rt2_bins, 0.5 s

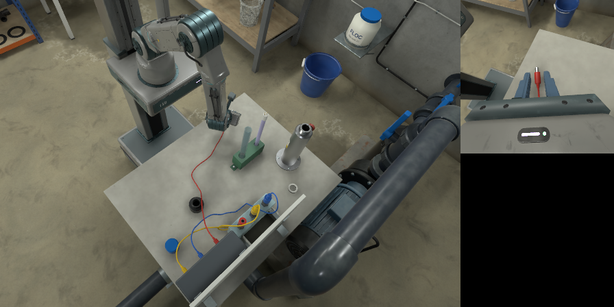R 351 144 838, -32 63 -70, 90 44 -1, 25. Base. Camera 834 -416 1867, -29 36 -88, 68 73 7

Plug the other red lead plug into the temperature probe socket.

0 128 129 113 128 128 128 197 128 128 128
